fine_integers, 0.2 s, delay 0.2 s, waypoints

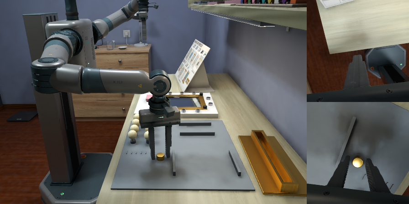R 528 -645 25, 0 1 -100, -97 -24 0, 41. L 403 338 302, 0 0 -100, 0 -100 0, 0. Base. Camera 557 -1406 512, -6 93 -36, 100 5 -3
52754,-64506,2524,-24688,19355,71,4076,40258,33774,30167,31393,51,43,0,0,0,0

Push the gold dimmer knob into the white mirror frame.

52724,-64509,2336,-24684,19347,55,76,40249,33767,30172,31388,53,42,20,3,-54,-2
